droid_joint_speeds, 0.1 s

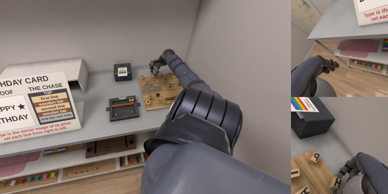R joints 3 55 25 53 58 -52 -18, 413 -758 43, 1 0 -100, 88 -48 0, 10, tips 15 30 124, 15 66 125, 6 44 66, -10 41 58, -21 40 53. L joints 57 46 -70 95 39 -62 54, 611 227 99, 0 0 -100, -100 0 0, 96, tips 15 12 123, 21 -106 124, 4 -106 125, -13 -107 122, -28 -104 102. Torso joints 794. Base. Head -60 48. Camera 90 -69 654, 33 -58 -75, -87 -50 0

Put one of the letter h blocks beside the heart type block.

[-0.49, 0.00, 0.25, 0.87, -0.27, -0.28, 0.79, 1.00, 0.000, 0.000, 0.000, 0.000, 0.000, 0.000, 0.000, 0.000, 0.000, 0.000, 0.000, 0.000, 0.000, 0.000, 0.000, 0.00, 0.00, 0.00, 0.00, 0.00, 0.00, 0.00, 0.00, 0.000, 0.000, 0.000, 0.000, 0.000, 0.000, 0.000, 0.000, 0.000, 0.000, 0.000, 0.000, 0.000, 0.000, 0.000, -0.001, 0.000, 0.000, 0.00, 0.00, 0.00]
